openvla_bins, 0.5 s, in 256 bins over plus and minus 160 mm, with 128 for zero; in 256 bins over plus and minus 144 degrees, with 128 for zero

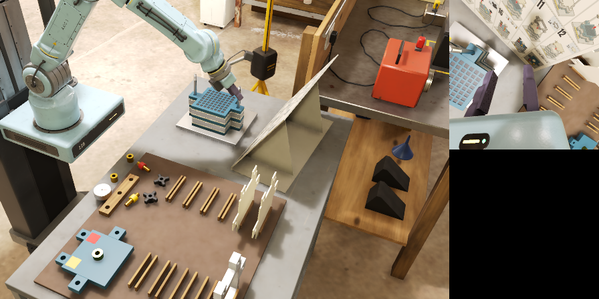R 41 -161 1294, 54 64 54, 41 37 -84, 42. Base. Camera 962, 4 -75 -66

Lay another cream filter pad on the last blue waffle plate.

131 186 84 133 147 125 148 128 128 128
